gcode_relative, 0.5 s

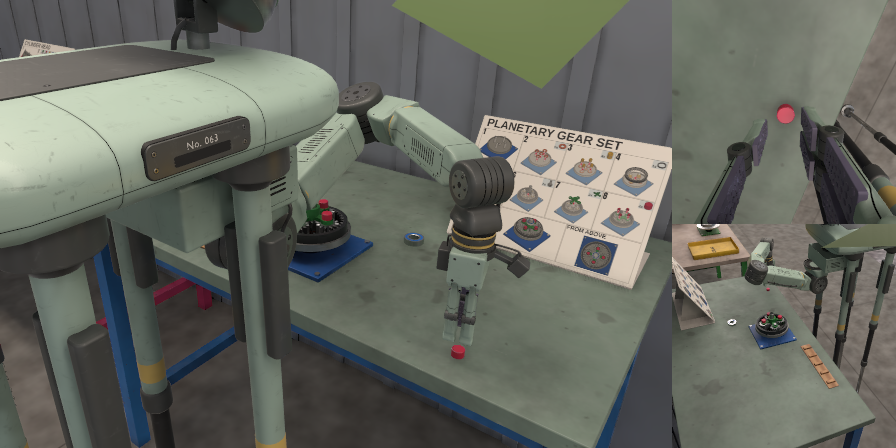R 392 -293 60, 0 1 -100, -97 -26 0, 33. Base. Camera -328 -575 600, 72 54 -44, 60 -80 1

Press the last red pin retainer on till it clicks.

G91 G1 X0.2 Y-0.6 Z-3.8 A0.1 B0.1 C-0.4 S33.0
